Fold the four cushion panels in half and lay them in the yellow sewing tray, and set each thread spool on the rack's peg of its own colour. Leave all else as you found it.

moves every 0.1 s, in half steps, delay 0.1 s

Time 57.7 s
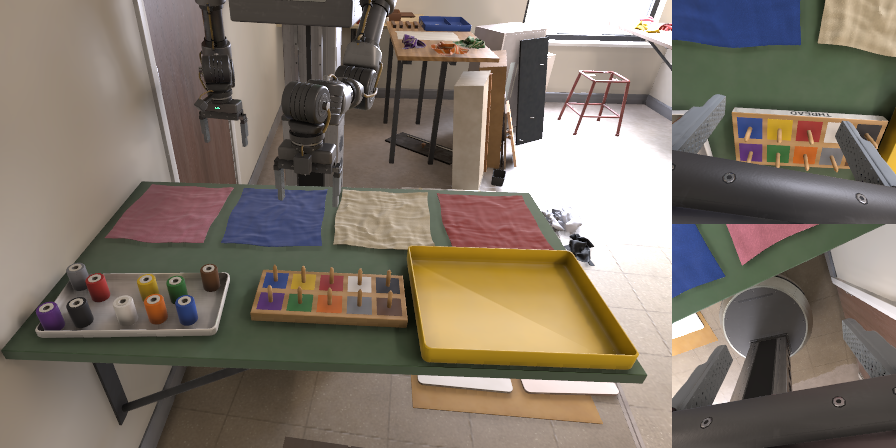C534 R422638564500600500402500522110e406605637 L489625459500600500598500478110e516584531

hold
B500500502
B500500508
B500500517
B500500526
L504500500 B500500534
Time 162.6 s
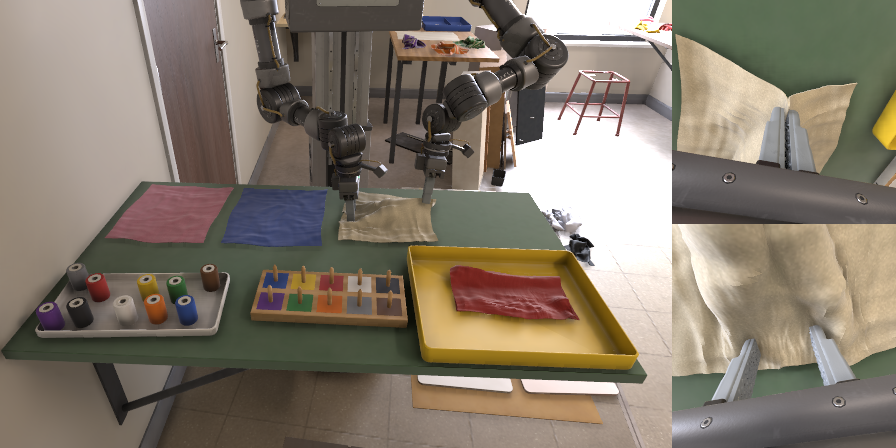C534 R516664506509600499491500400050e463607567 L563651502491598483491483402002e628568531

R500506500
hold
R500506502 L500500500
R500506502500500500490
R500504502500500500490
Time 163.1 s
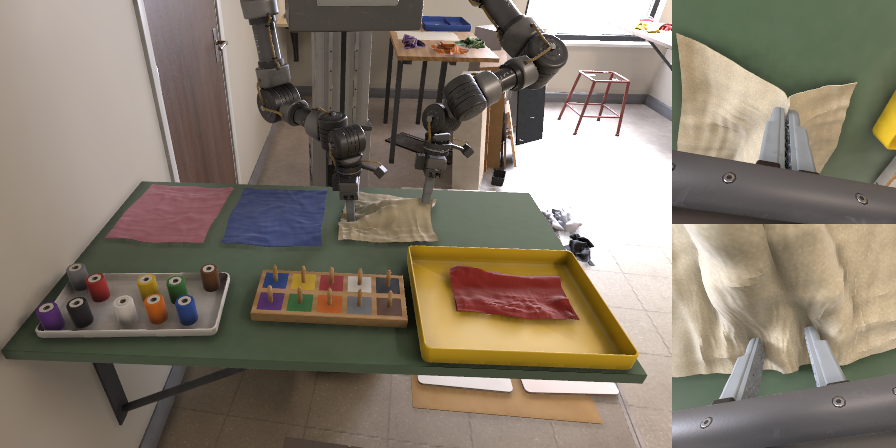C534 R516665506508600499491500400041e463607567 L563651502491598483491483402002e628568531

R500504502500500500490
R500506500500500500490
R500506500500500500490
R500504500500500500497
R498504500500500500493
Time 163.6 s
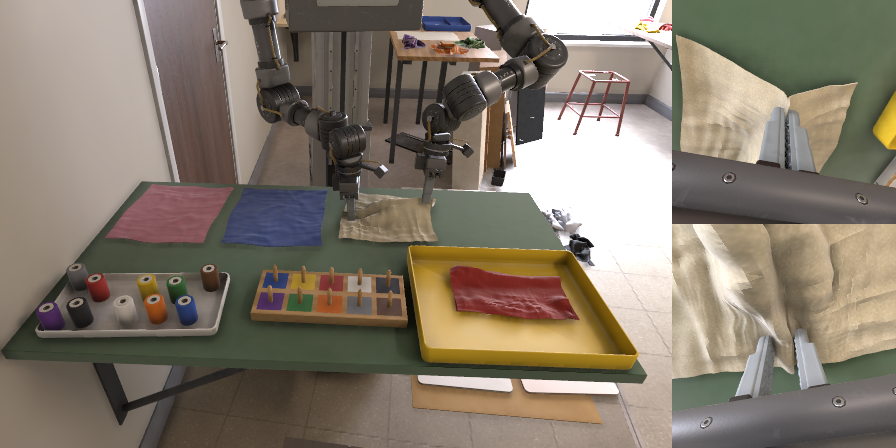C534 R516665506508600499491500400022e463607567 L563651503491598483491483402002e628568531

hold
R498506502500500498490
hold
R500506502500500500493
R500504502502500502493
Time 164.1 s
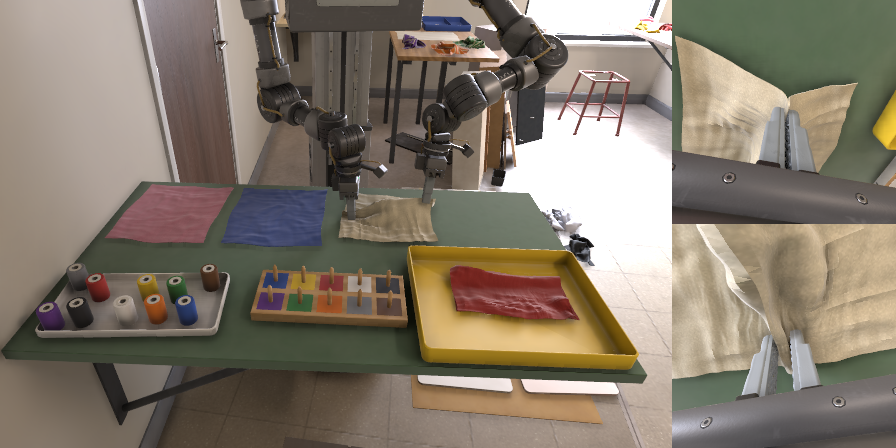C534 R516665506509600499491500400014e463607567 L563651502491598483491483402002e628568531

hold
R498506498500500500495
hold
hold
hold
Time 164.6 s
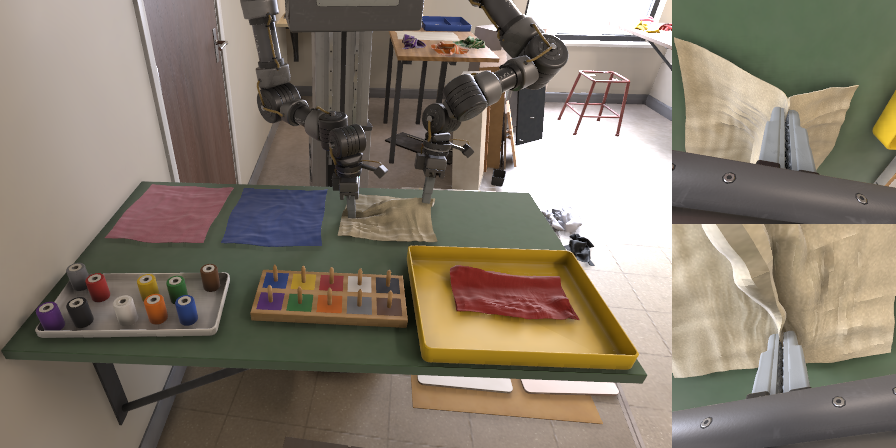C534 R516665506509600499491500400002e463607567 L563650503491598483491483402002e628568531

R498504498
hold
hold
R498500500498502500500 L500494498498500500500
R498494502496502502500 L500490498496500500500
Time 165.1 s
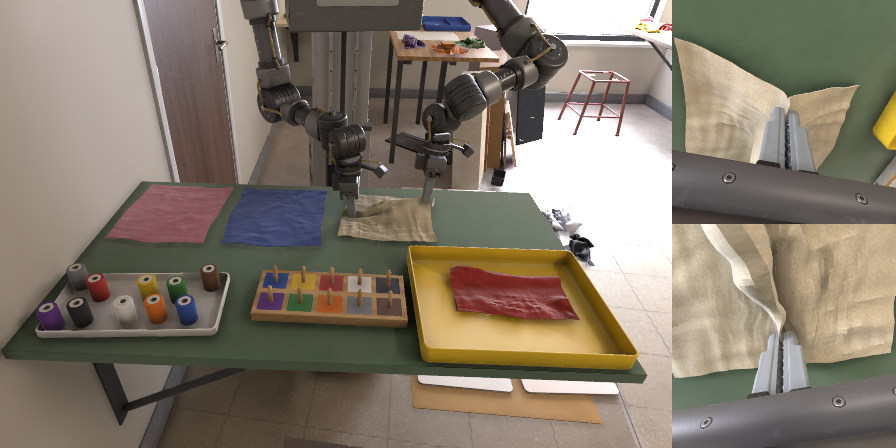C534 R516664506509600499491500400002e463607567 L563650503491598483491483402002e628568531

R496486500492502501500 L500484496494500501500
R498476500488500501500 L500478498492500501500
R498468500486500502500 L502472496490500501500
R498462500486500502500 L503470492488500501500
R498460498484500502500 L503468488488500501500
